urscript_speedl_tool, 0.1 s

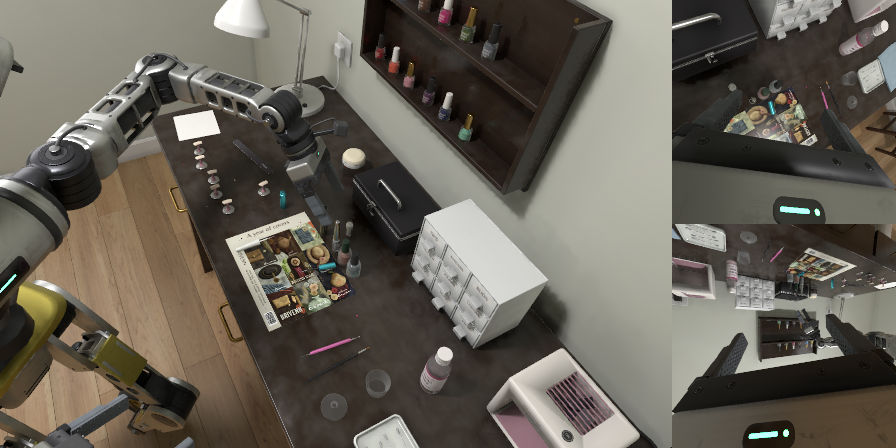R -200 609 188, 54 43 72, -84 22 50, 110. L 23 686 654, 47 84 -26, -20 -19 -96, 110. Camera 889, 4 75 66, 100 -5 0

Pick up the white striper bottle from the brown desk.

speedl(in_tool([0.000, 0.000, 0.000, 0.00, 0.00, 0.00]), a=5) # right
rq_move(0) # right
speedl(in_tool([-0.031, -0.114, 0.031, 0.47, -0.19, -0.10]), a=5) # left
rq_move(0) # left
